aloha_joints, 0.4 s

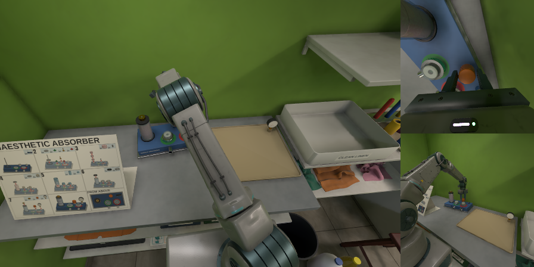R joints -26 56 -21 66 20 62 111, 689 170 87, 0 0 -100, 95 -30 0, 45. Torso joints 592. Base. Camera 3 139 723, 67 -10 -73, -15 -99 0
[-0.453, 0.974, -0.371, 1.152, 0.354, 1.076, 1.939, 0.41, 0.592, 0.000, 0.000, 0.000]

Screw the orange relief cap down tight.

[-0.359, 0.947, -0.188, 1.158, 0.185, 1.048, 1.190, 0.41, 0.592, 0.000, 0.000, 0.000]
